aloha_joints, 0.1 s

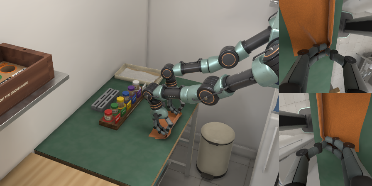R joints 42 -12 30 0 -91 10, 513 -91 42, -34 9 -94, 94 1 -34, 0, tips 0 -4 142, 12 7 145, -12 5 144. L joints 42 -12 31 -3 -92 11, 512 100 42, -34 -5 -94, -94 -1 34, 0, tips 0 7 142, 12 -4 145, -12 -6 144. Torso joints 869. Base. Camera 98 1353 1106, 34 -77 -54, -91 -42 2
[0.728, -0.208, 0.534, -0.046, -1.606, 0.186, 0.00, 0.000, 0.007, 0.142, 0.012, -0.004, 0.145, -0.012, -0.006, 0.144, 0.731, -0.206, 0.528, -0.007, -1.593, 0.168, 0.00, 0.000, -0.004, 0.142, 0.012, 0.007, 0.145, -0.012, 0.005, 0.144, 0.869, 0.000, 0.000, 0.000]

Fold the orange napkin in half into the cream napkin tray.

[0.701, -0.207, 0.564, -0.043, -1.629, 0.183, 0.00, 0.000, -0.008, 0.134, 0.012, 0.010, 0.138, -0.012, 0.005, 0.139, 0.725, -0.203, 0.518, 0.003, -1.603, 0.166, 0.00, 0.000, 0.011, 0.133, 0.012, -0.008, 0.138, -0.012, -0.007, 0.138, 0.869, 0.000, 0.000, 0.000]
